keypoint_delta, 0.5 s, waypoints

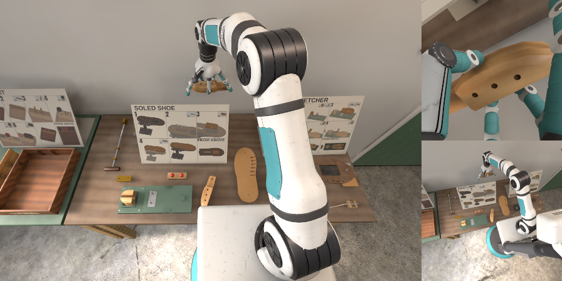R -12 629 681, -1 100 5, -12 -5 99, 38, tips 0 -28 147, 90 -29 145, 15 22 146, -16 21 146, -95 -31 143. Base. Camera 917, 0 84 54, 100 0 0

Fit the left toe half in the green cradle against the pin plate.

R461480414520498516477503466t500511495i500500500m499493497r501491497l500500500 B500500500
